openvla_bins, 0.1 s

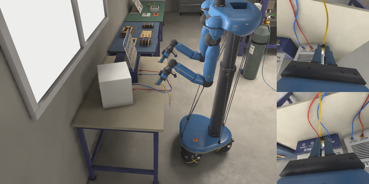R 229 -309 2256, -46 67 58, -15 58 -80, 15. L 169 -77 1935, -46 67 58, -15 58 -80, 15. Base. Camera 1269, -4 -81 -58

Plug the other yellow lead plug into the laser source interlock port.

128 128 128 128 128 128 1 128 128 128 128 128 128 0 128 128 128
